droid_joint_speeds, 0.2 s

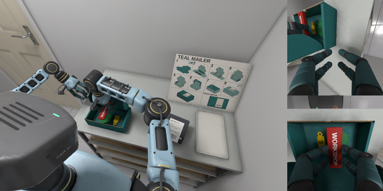R joints 88 -7 -83 73 85 -96 -11, 423 120 891, 0 -1 -100, -1 100 -1, 28, tips 19 -23 130, 19 22 130, -19 22 130, -19 -22 130. L joints 55 67 -48 94 110 -86 -67, 480 273 895, 1 -58 -82, -1 82 -58, 14, tips 19 16 131, 19 -15 131, -19 -15 131, -19 15 131. Torso joints 601. Base. Camera 47 -204 1548, 61 17 -78, 25 -97 -1

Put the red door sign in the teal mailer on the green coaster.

[-0.01, 0.00, -0.01, 0.01, -0.01, 0.01, 0.01, 0.88, 0.000, 0.000, 0.000, 0.000, 0.000, 0.000, 0.000, 0.000, 0.000, 0.000, 0.000, 0.000, 0.00, 0.00, 0.00, -0.01, 0.00, 0.00, 0.00, 0.87, 0.000, 0.000, 0.000, 0.000, 0.000, 0.000, 0.000, 0.000, 0.000, 0.000, 0.000, 0.000, 0.000, 0.000, 0.000, 0.00]
